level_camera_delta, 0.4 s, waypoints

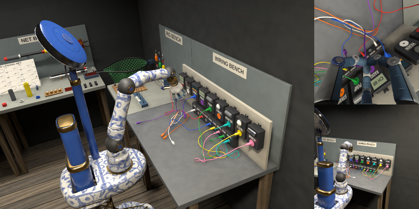R 70 879 1643, 23 91 34, 64 -41 65, 0, tips 0 -8 132, 6 4 134, -5 3 132. Base. Camera 1930, -5 49 87, 99 10 0

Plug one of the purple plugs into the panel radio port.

R500500500500500500500t500510493i485491487m512493490
